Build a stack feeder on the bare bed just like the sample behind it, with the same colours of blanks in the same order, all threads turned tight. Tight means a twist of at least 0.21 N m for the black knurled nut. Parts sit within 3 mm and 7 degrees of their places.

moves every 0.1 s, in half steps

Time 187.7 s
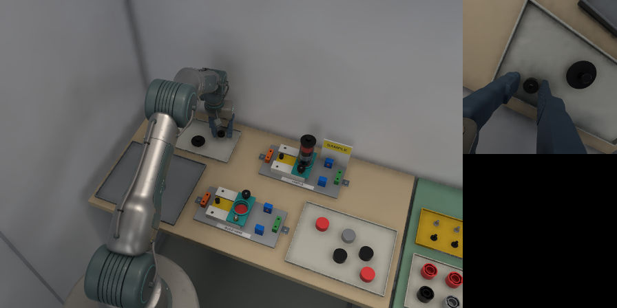C553 R477816510500600500401500512036e457697434

R503508497
R503508497
R501508498
R500498498
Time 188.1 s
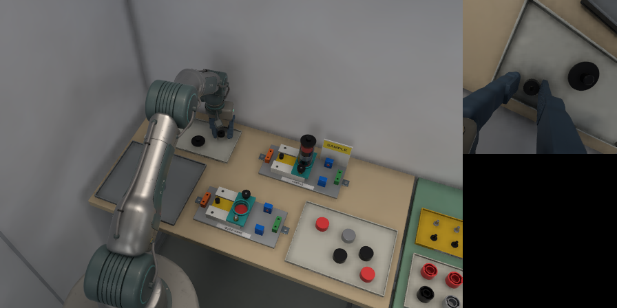C553 R477817510500600500401500512036e457698434

hold
hold
R501498496
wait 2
R501498496500500500464
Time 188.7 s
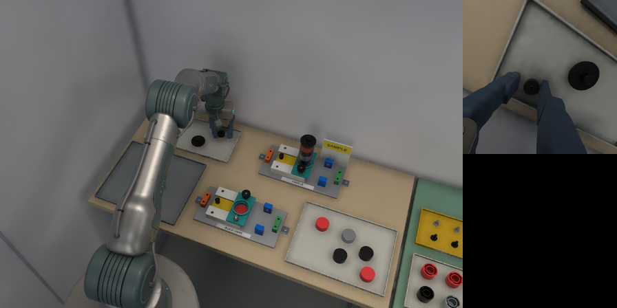C553 R477817510500600500401500512036e457698434

hold
hold
hold
R499494496
R501476494500494500500
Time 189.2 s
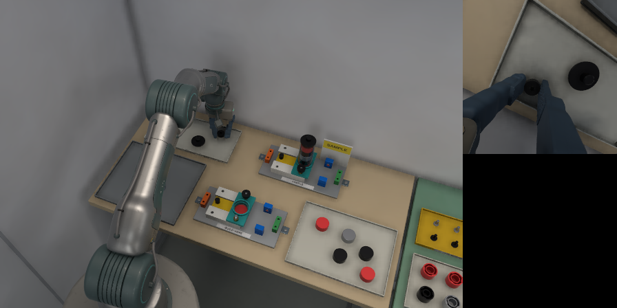C553 R477817510500600500401500512027e457698434

R501454489500488500500
R507440469500476502500
R511440444500462502500
R519446411500446500500
